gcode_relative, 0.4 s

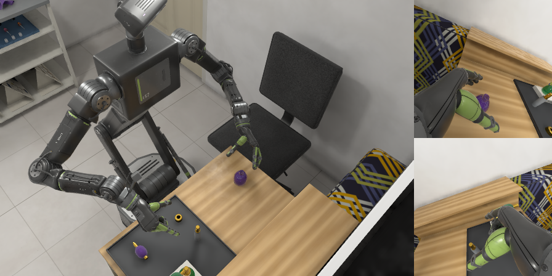R 510 -291 216, 38 70 -60, 87 -49 -1, 72, tips 15 -12 123, 15 105 124, 6 44 74, -10 40 66, -21 39 60. L 480 112 110, 22 -84 -49, -97 -26 1, 96, tips 15 12 123, 21 -106 124, 4 -106 125, -13 -107 122, -28 -104 102. Base. Camera 945 -609 1332, -42 45 -79, 72 70 2

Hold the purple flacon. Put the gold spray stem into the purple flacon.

T1 G91 G1 X3.1 Y8.0 Z-24.1 A0.0 B0.0 C0.0 S54.7
T1 M100 (thumb) 0.2 11.7 1.9
T1 M100 (index) 0.1 -17.2 1.5
T2 G91 G1 X3.5 Y-14.8 Z-18.9 A0.0 B0.0 C0.0 S95.2
T2 M100 (thumb) 0.0 -3.0 1.0
T2 M100 (index) 0.0 3.9 1.0
T2 M100 (middle) 0.0 0.9 0.0
T2 M100 (ring) 0.1 6.0 0.0
T2 M100 (little) 0.0 4.0 2.0
